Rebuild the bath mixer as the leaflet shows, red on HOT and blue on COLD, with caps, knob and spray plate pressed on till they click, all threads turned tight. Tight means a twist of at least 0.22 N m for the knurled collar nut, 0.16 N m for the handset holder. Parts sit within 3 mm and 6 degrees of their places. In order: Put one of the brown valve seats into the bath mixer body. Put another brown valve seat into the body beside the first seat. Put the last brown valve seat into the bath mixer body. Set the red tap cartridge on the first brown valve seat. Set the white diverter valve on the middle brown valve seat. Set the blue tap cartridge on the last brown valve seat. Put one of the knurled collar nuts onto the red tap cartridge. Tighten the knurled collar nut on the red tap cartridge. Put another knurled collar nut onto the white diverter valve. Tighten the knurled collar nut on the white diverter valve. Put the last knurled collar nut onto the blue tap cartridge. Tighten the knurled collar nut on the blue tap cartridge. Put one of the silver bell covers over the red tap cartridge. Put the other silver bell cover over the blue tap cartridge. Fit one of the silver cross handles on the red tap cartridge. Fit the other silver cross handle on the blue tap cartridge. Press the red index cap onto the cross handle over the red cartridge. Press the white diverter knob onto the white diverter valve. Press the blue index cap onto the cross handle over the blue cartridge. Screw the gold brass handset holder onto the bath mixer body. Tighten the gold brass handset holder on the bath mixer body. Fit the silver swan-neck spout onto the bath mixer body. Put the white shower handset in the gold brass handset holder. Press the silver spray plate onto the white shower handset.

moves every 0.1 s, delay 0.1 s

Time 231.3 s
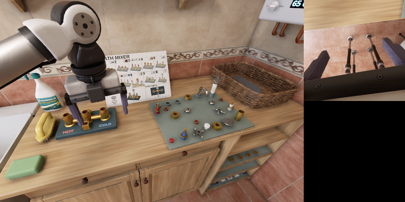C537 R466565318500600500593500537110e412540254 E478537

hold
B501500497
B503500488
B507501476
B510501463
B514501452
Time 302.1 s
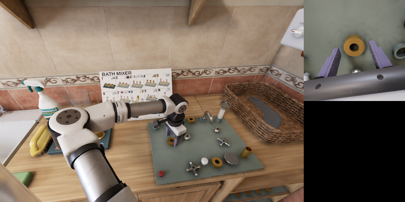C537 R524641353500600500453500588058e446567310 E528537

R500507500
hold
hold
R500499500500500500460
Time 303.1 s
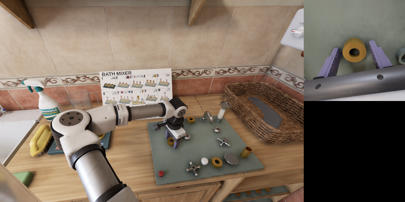C537 R525643353500600500453500588046e446568310 E528537

R500500500500500500460
R500500500500500500490
R500500500500500500490
R500500500500500500490
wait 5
R499488500
R496475500500499500500
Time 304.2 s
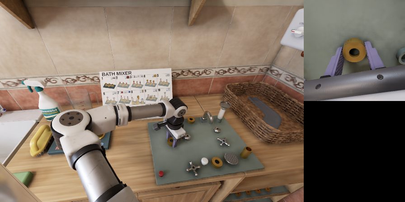C537 R524642352500600500453500588042e446568309 E528537

R486461501500495500500
R474456500499491499500
R461457501500487499500
R453464501500485500500e476486467
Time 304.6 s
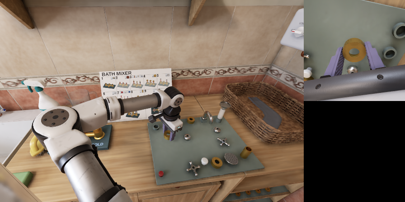C537 R515626353501600500444500583042e441559301 E528537

R448473502500483501500
R445478502499482500500
R442482502499481500500
R441485501500481500500
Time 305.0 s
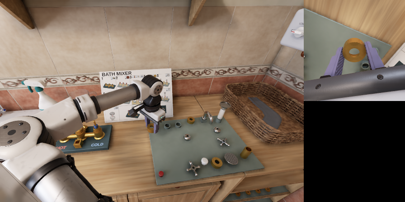C537 R494616353501600500425501567042e432556287 E528537

R441488502500481501500
R441489502500480501500
R441491502500480500500
R441492501500480500500
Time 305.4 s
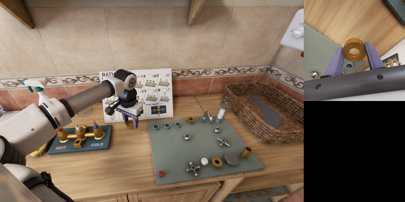C537 R470612354500600500410500544042e426554275 E528537

R441492501500481500500
R440492502500481501500
R440493502500480501500
R441493502500480501500
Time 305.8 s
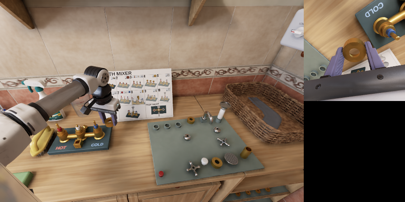C537 R446609355500600500402500518042e424554267 E528537

R441493501500480500500
R441492501500481500500
R440492501500481501500
R440493502500481501500
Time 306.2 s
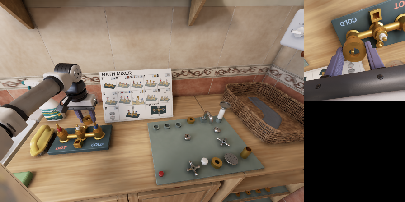C537 R420606356500600500401500488042e424554265 E528537

R441494502500480501500
R441497502500480501500
R443503502500481501500
R447511502500483501500
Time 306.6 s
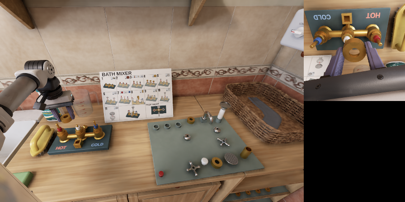C537 R396605356501600500408500462042e424555270 E528537

R464523502500488501500
R480533501500494501500
R493536501
R498530501
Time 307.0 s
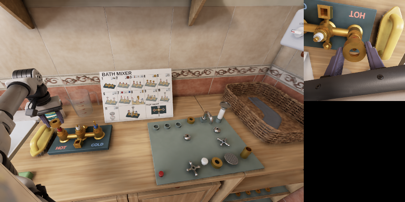C537 R389616356500600499411500454042e424562274 E528537

R501517500501500500500
R501506500
R501500500
hold
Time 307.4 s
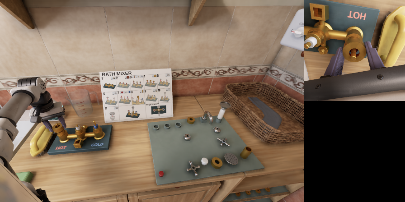C537 R389621357500600500411500454042e423564273 E528537

R500500500
R500501500
R500503500
R501505501
R501506501
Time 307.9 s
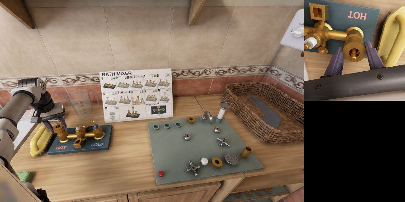C537 R389622357500600500411500454042e423564273 E528537

R501506501
R500506500
R500505500
R500505500
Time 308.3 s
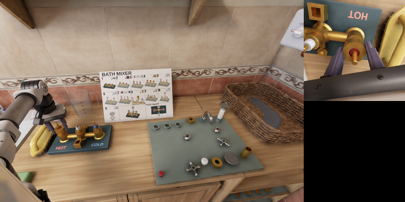C537 R389624357500600500411500454042e423566273 E528537

R500505500
R500504500
hold
hold
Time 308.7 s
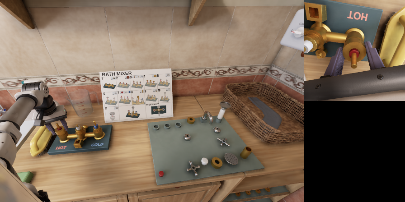C537 R389626357500600500411500454042e423566273 E528537

R500501500500521500500
R500501500499543500500
R500501500499555500500
R500501500500556500500
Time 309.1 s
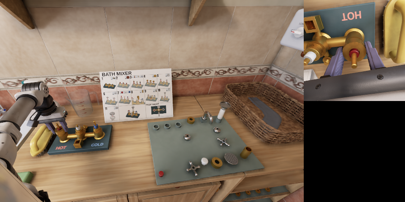C537 R389626357500600500400500498042e423567273 E528537

R500501500500556500500
R500501500500556500500
R500501500500556500500
R500501500499556500500
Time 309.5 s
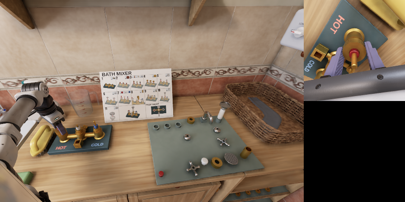C537 R389626357500600500427500569042e423568273 E528537

R500501500499556500500
R500501501500556500500
R500501501500556500500
R500501501499556500500
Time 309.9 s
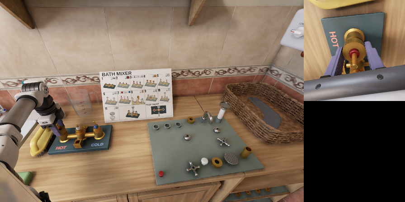C537 R389626357500600500496500600042e422569273 E528537

R500501501499556500500
R500501501500556500500
R500501501500556500500
R500501501499552500510
